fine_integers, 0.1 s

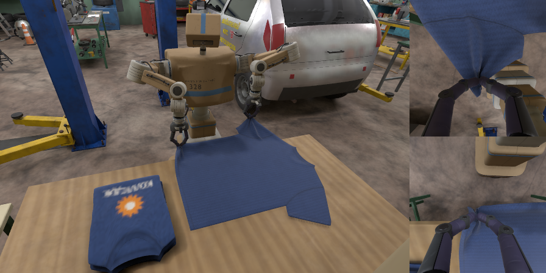R 407 -218 834, -5 0 -100, 0 100 0, 0, tips 0 -11 146, 0 5 147. L 289 234 867, -5 0 -100, 0 -100 0, 0, tips 0 11 143, 0 -5 142. Base. Camera 1350 -357 1574, -78 22 -59, 26 96 2
40702,-21786,83383,-56,-30904,-15,0,0,-1127,14611,0,515,14669,28924,23449,86650,-31391,-59,768,0,0,1051,14321,0,-498,14171,0,0,0

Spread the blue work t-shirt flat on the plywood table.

41036,-21819,83805,-53,-30856,5,2,0,1900,12821,0,-3481,11588,29229,23466,87225,-31420,-57,984,0,0,-1157,13075,0,2373,12280,-7,-22,-1
